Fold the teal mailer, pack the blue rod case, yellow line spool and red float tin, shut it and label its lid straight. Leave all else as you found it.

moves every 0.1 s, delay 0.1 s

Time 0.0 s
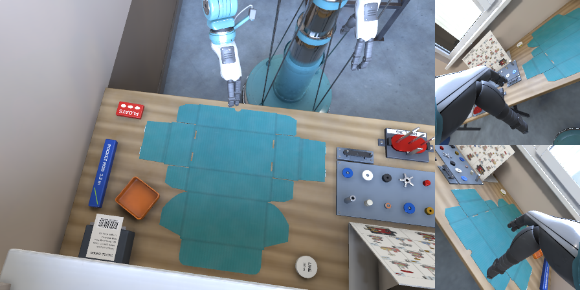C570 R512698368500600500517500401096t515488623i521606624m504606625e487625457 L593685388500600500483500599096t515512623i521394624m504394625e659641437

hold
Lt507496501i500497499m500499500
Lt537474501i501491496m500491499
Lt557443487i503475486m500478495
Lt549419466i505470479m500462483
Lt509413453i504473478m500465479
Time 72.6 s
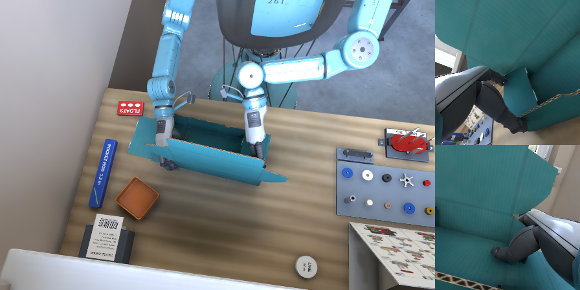C570 R474739326540577450462464415043t527521623i520580625m504579625e469714442 L533724330528594478501523597096t515511622i521393624m504393625e592678380

Li500501500
hold
hold
hold
Lm504508501
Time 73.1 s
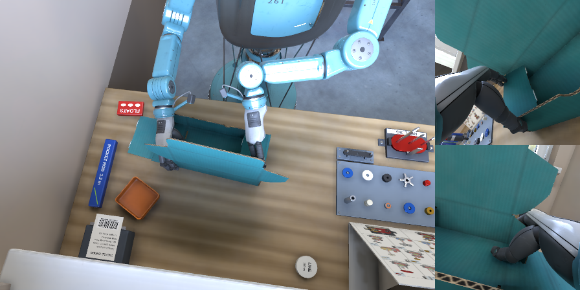C570 R474739326540577450462464415043t527521623i520580625m504579625e469714442 L533724330528593478501523597096t515511622i521395624m504393625e592678380

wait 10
Lt501497501i501502500m504509501
Li501503501
Li500504501
Li500505502
Li499506502
L497503501505503500500i499507502
L495501501508506499500
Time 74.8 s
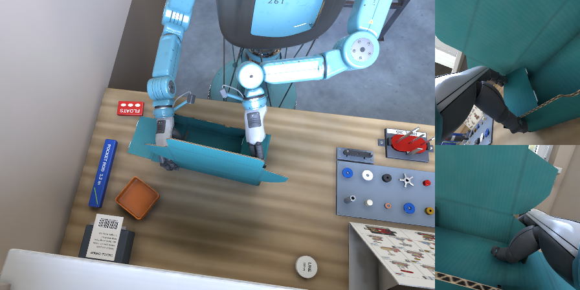C570 R474739326540577450462464415043t527521623i520580625m504579625e469714442 L533724330528594478502522597096t516511622i521397625m504394625e592678380

L494500502510508498500i500507502m504508501
L492501503511509499500i500506501
L490503504511508500500
L489505504511507501500i500499500
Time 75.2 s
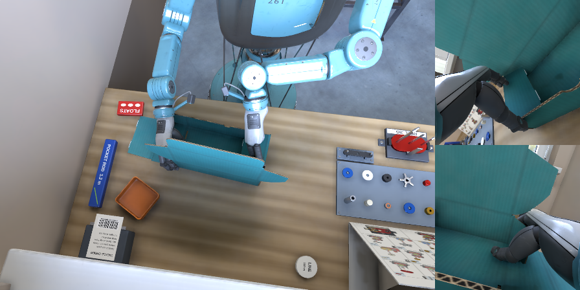C570 R474739326540577450462464415043t527521623i520580625m504579625e469714442 L533722330529595486509512599095t516509623i521404627m500394625e593676379

L489507505511506501500t499498500i500491498
L489508505512507500500i500491498
L497507500514507499500i500493498m503501500e498492497
L499508499516508500500m502499500e500488494
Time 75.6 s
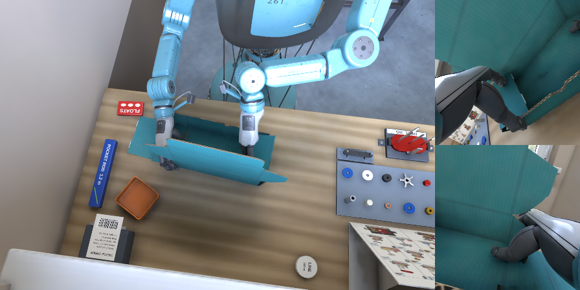C570 R474739326540577450462464415043t527521623i520580625m504579625e469714442 L529723332528596496517499599095t515508623i521396625m506399625e590675379

L500508499512506500500m502498501e501491495
Lt500503501m501497501
Lt500504500m501496501
Lt500504500m501496501
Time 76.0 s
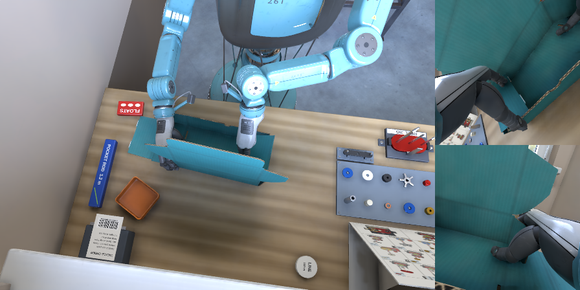C570 R474739326540577450462464415043t528521623i520580625m504579625e469714442 L528723333528596504524489597096t515508623i521395624m507398625e590671377

L504508499m500495501
Lm500495501
Lm499494501
Lm499493501
Lm498493500
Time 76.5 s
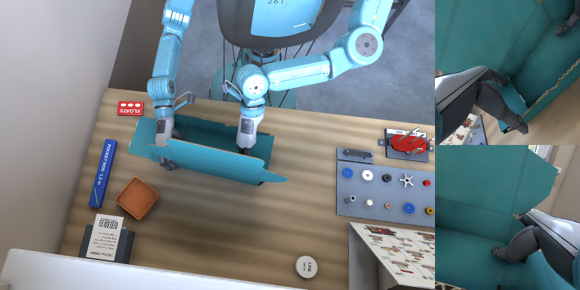C570 R474739326540577450462464415043t527521623i520580625m504579625e469714442 L528723333528596504524489596096t515512623i521395624m506397626e590671377

Lm498492500
L505508497t500498501i500502501m499497500
L507503495510500499500t500492501i500508501m499505499e500493497
L509498492517501500500t500488501i500512501m499509499e500484494
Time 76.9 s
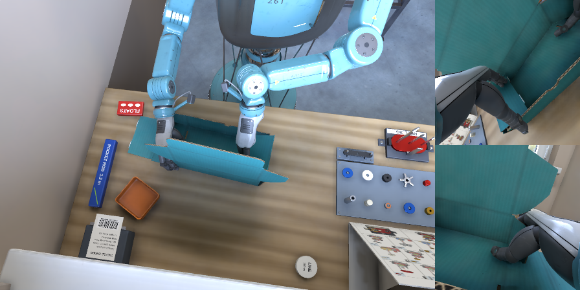C570 R474739326540577450462464415043t528522623i520580625m504579625e469714442 L528723333528596504525488596096t515511623i521396625m505397626e590671377

L509497490519505500500t500487501i500512500m499512500e498481494
L509499490517509499500t500490501i500511500m498513501e495482496
L508502491513512499500i500511500m498513501e496488498
L508504492509515499500t500497498i500510500m498513501
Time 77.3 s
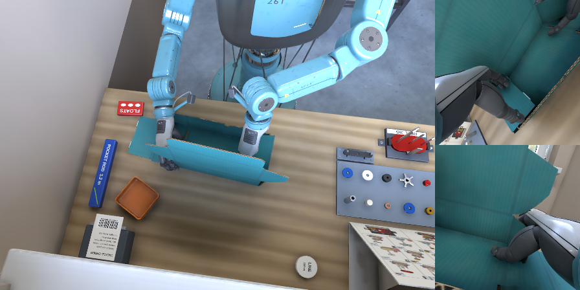C570 R474739326540577450462464415043t528521623i520580625m504579625e469714442 L530721330529593522535468588071t515496626i521412626m505408625e589664375

L507505492507517499500t500493499i500504500m499511501
L506506491506517499500t500490500i500503500m499505501
L506505493505517499500t500496500m499504500
L508504495503518498500t500496500
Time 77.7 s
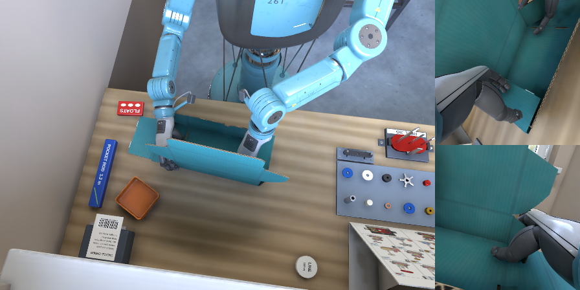C570 R474739326540577450462464415043t528521623i520580625m504579625e469714442 L531721328535591522555461574053t515488625i521420626m505421625e588662375

L509504495501519498500t500496499i500504499m499501500
L509504495501519498500t501487499i500509499m500503500
L507504496501519497500t500499500i500499500m499498501
L506504496501519497500m499497502
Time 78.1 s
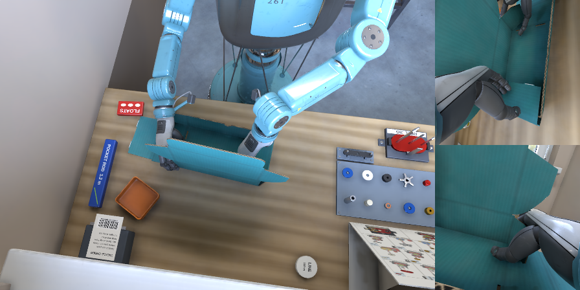C570 R474739326540577450462464415043t528521623i520580625m504579625e469714442 L533721326541590513573459555040t516480624i521426625m505424624e589662374

L506504495501519498500m499495502
L506504495500519498500t500503500m499494502
L506504495500519499500e504495497
L506505495499519500500m499493502e508495496
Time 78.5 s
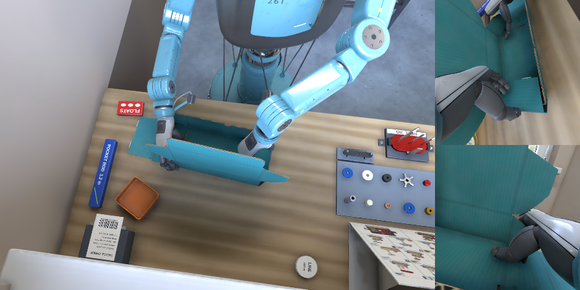C570 R474739326540577450462464415043t528521623i520580625m504579625e469714442 L534721325544590500584458533048t515485624i521421625m504424624e589662374

L506505495498519503500i501500500m499493502e516501496
L506506496497519505500m500493502e523507496
L507507496496517508500i500501500m500494502e529511497
L508507497496515511500e532510497
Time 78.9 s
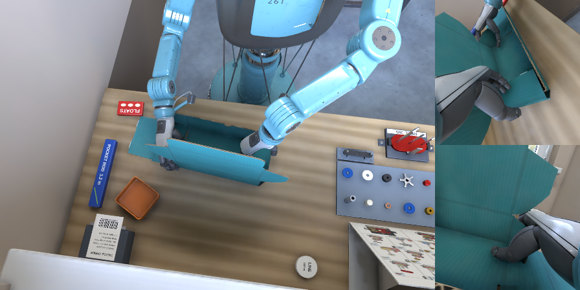C570 R474739326540577450462464415043t528521623i520580625m504579625e469714442 L535722323537592485593465510051t515486624i521420625m504420626e595661372

L508508497497514512500e532507498
L507508496497513513500i500502500m500499500e528509500
L507508496498512514500i500503500m500502499
L507508496499511515500m500504498
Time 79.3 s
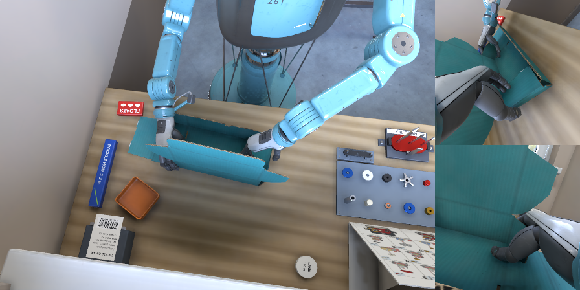C570 R474739326540577450462464415043t528521623i520580625m504579625e469714442 L536723322514596475598483493053t515486624i521419625m504416627e608665372

L506508496499509514500
L505507497499508513500i500504500
L504506497498506511500m500501500
L504506497498505508500i500504500
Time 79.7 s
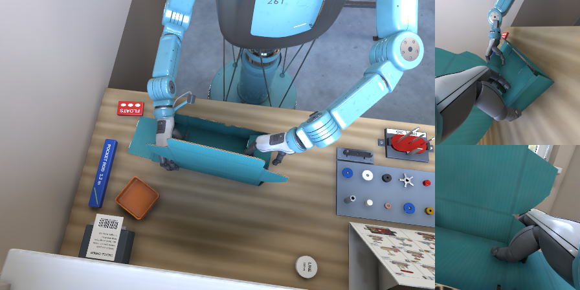C570 R474739326540577450462464415043t528521623i520580625m504579625e469714442 L537725321491596473598504480051t515486624i521419625m504420625e615672374

L503505498499503504500i500504500
hold
L502503499500500500500i500505500
hold
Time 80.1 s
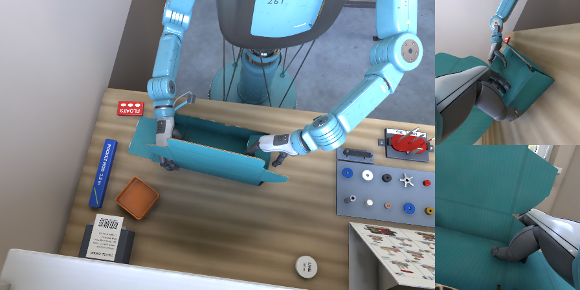C570 R474739326540577450462464415043t528521623i520580625m504579625e469714442 L537725321484595472597509477051t515486624i521420626m504420625e616675376

hold
L499504499500502500500t500495500i500501500m500505500
L496506499500503500500
L494509500499502498500t499500500m500501500
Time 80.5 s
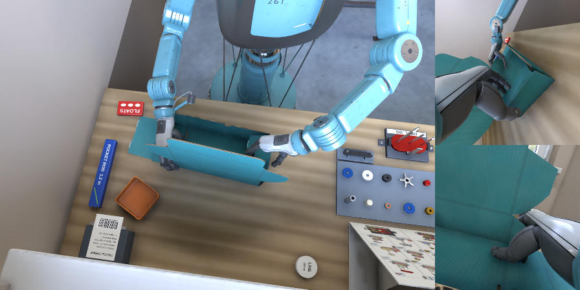C570 R474739326540577450462464415043t528521623i520580625m504579625e469714442 L537726321483594472596510475047t515484624i521420626m504423625e616675376

L492511501497500495500t500496500i500505500m500499500
L493513501496498494500
L493513501495498495500t500494499i500506499m500502500
L496513500494499498500t500494499i500505499m500504500
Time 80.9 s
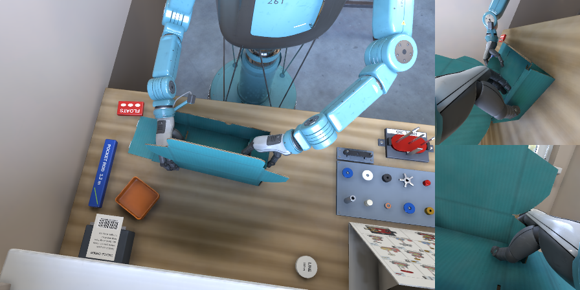C570 R474739326540577450462464415043t528521623i520580625m504579625e469714442 L534729321488594468597504476042t515481624i521424626m504423625e613676376

L498511500493500500500t500493499i500504499
L500508500496500501500t501492499i500503500m500503500
Lt501491499i500504500m500503499
Lt502490499i500505500
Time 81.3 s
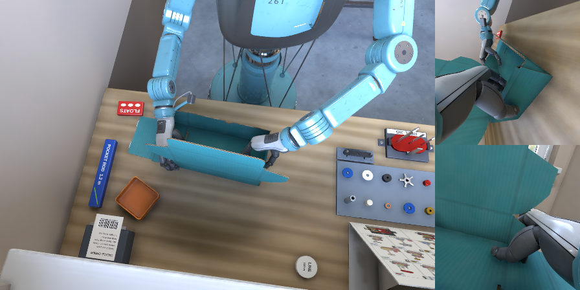C570 R474739326540577450462464415043t528521623i520580625m504579625e469714442 L533732321488591461597502476037t514479624i521427625m504428625e615677377

Lt502493499i500503500m500501500
Lt502496499i500501500m500499500
L500505500500498499500t501497500
L504502503501491499500t500499500i500501500m500500499
L509500506501484499500t500500501i500499500
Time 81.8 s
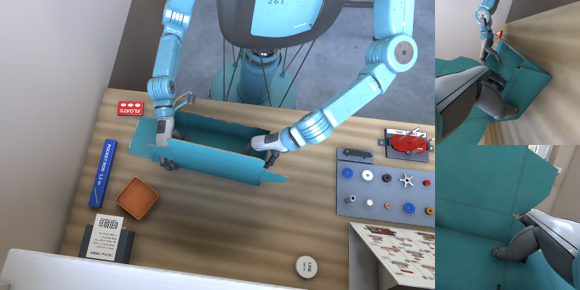C570 R474739326540577450462464415043t528521623i520580625m504579625e469714442 L533732321488591460597502476036t514479624i521427625m504429624e615678377

L513499507502481499500t500501500i500499500m500499500e521496501
L514499506502481498500t500503500i500499500m500498501
L514499506503481498500t500503500
L514499507503480498500t500506500i500498500m500498499
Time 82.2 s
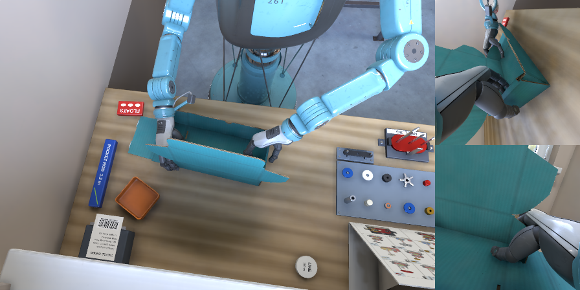C570 R474739326540577450462464415043t528521623i520580625m504579625e469714442 L537730324499592460600501501043t514480624i520422625m503422625e622677377

L513499508504480498500t501511500i501492500m501494499
L509499509504480498500t501516500i501486499m501489498
L504500509504480499500t501518500i501481499m501486499
L499500508504480500500t501516500i501478497m501483499
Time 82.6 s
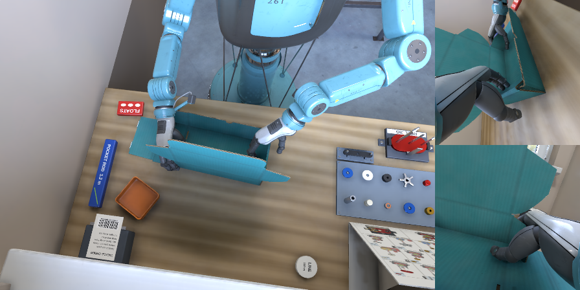C570 R474740326540577450462464415043t529521623i520580625m504579625e470714442 L541729328510593466596500527067t515491625i521411625m504408625e625679379

L495499507503480500500t500515498i500488498m501483498
L493499506503481501500i500498499m500487498
L492499506503481501500i499503501m500493499
L492499505503481501500m500498501
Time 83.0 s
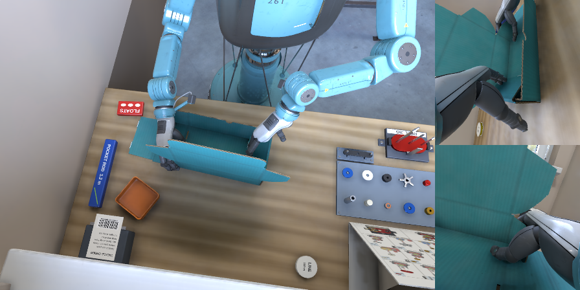C570 R474740326540577450462464415043t529521623i520580625m504579625e470714442 L540728332518595474585499553096t515511623i522392623m505387623e620683381

L492499505502481501500m499506502
L492500504502481501500m499509502e482503501
L492500503503481502500m499510502e481501499
L491500500503482502500m500508501e481496497
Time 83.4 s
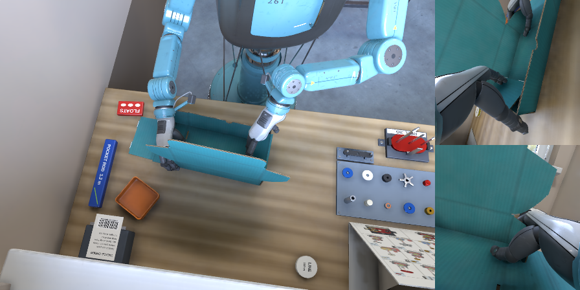C570 R474740326540577450462464415043t529521623i520580625m504579625e470714442 L537728335521596482569498572096t515513623i521394624m505387624e613686382

L490500498502482502500m500507501e480492496
L491500497502483501500e480490495
L494500497501489501500m499504501e488493497
hold
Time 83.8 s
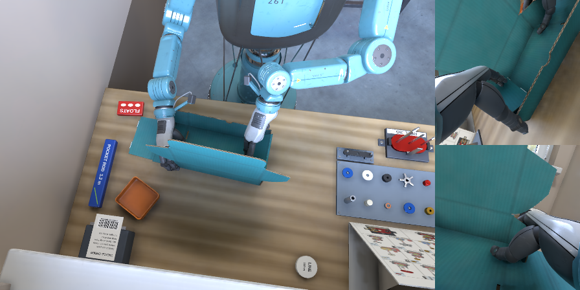C570 R474740326540577450462464415043t529521623i520580625m504579625e470714442 L533727335522597492546497589096t515512623i521394624m505395625e604683381

Lm498501501
Lm498500501
hold
Lm499499500
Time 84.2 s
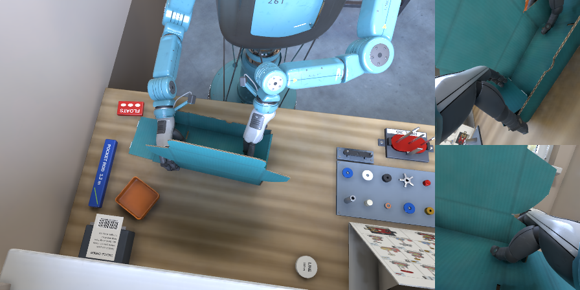C570 R474740326540577450462464415043t529521623i520580625m504579625e470714442 L532727335522597492543498590096t515512623i521394624m504396626e603682380

hold
Lm499498499
hold
Lm499498499
Lm499498500
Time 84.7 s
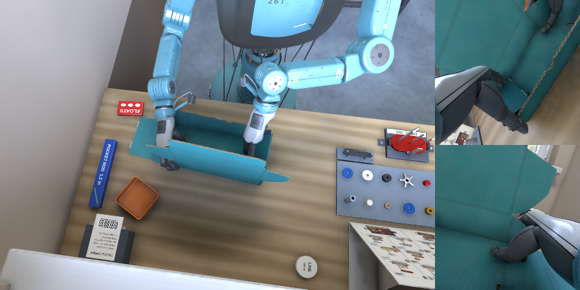C570 R474740326540577450462464415043t529521623i520580625m504579625e470714442 L533727335522597492543498590096t515512623i521394624m504395625e603682380

hold
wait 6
Lm501500500
hold
hold
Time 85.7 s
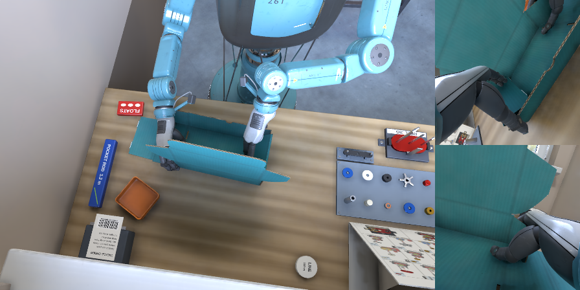C570 R474740326540577450462464415043t529521623i520580625m504579625e470714442 L533727335522597492543498590096t515512623i521394624m504393625e603682380

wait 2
L499501498500499500500t500492501i500507501m500506500
L498502497500498500500e498495497
L498502496500497500500t500495501e497493495
L498501496499497500500t501496501i500502500m499501500e497493496
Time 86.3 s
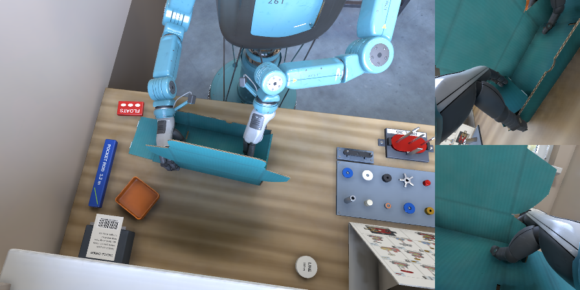C570 R474740326540577450462464415043t529521623i520580625m504579625e470714442 L532727335522597492542498591095t514508623i521400625m505396625e603682380

L498501497t501486503i500507502m499503501
Lt501477503i500512502m499506501
Lt501484502i500508501m500504501
Lt501493500i500502500m500502500
